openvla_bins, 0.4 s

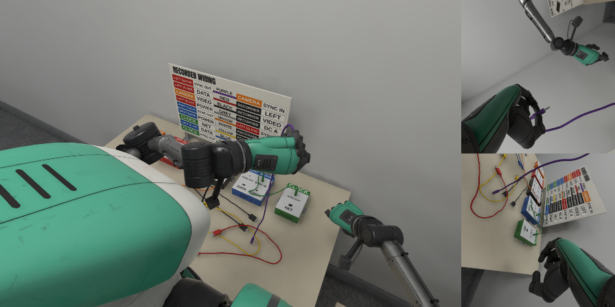R 342 221 814, 38 43 82, -59 -56 58, 10, tips 17 29 107, 18 65 108, 7 44 74, -10 40 66, -22 40 59. L 129 -23 557, 48 -46 74, -87 -35 35, 0, tips 18 -36 106, 19 -55 108, 7 -45 63, -10 -43 56, -22 -42 51. Base. Camera 917, -1 -71 -70

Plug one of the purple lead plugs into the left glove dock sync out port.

128 128 128 128 128 128 27 128 128 128 128 128 128 128 128 128 128 128 128 128 128 128 127 90 90 128 128 128 0 128 128 128 128 128 128 128 128 128 128 128 128 128 128 128 128 128 128
